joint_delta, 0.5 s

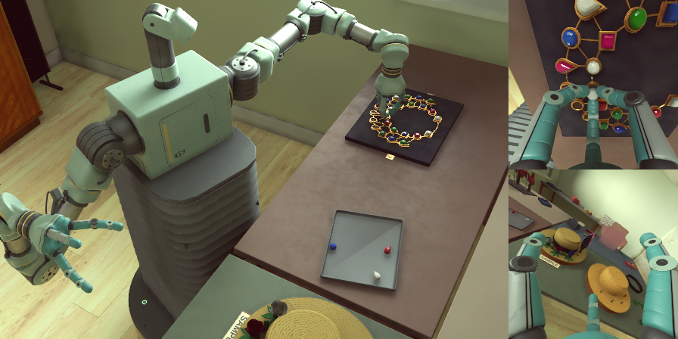R joints -6 38 74 143 -106 95 -126, 314 -383 293, 90 43 -7, 43 -90 5, 142, tips 0 -82 147, 71 41 147, -71 41 147. L joints 80 111 -91 94 -115 95 5, 194 678 42, 0 0 -100, 64 77 0, 13, tips 0 14 146, 13 -7 146, -13 -7 146. Torso joints 247. Base. Camera 1154 -557 1222, -60 43 -68, 62 78 -6

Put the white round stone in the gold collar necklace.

L503497483497506482507487t500494497i493504496m507504496 B500500500
